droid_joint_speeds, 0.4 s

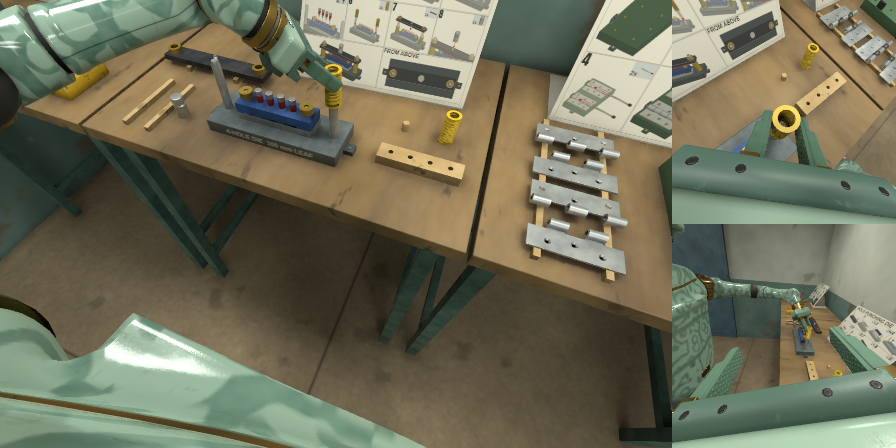R joints 52 40 6 97 -92 116 -94, 453 -259 1231, 2 100 -9, 95 1 30, 110. L joints 82 56 -72 93 -102 60 -34, 609 230 1011, 45 -54 -71, -76 -65 0, 30. Torso joints 308. Base. Camera 143 27 1330, 51 21 -84, 38 -92 0

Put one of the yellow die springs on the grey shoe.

[0.00, 0.00, 0.00, 0.00, 0.00, 0.00, 0.00, 0.00, -0.23, -0.03, -0.02, -0.05, -0.01, -0.23, -0.02, 0.78, 0.000, 0.000, 0.000, 0.000]
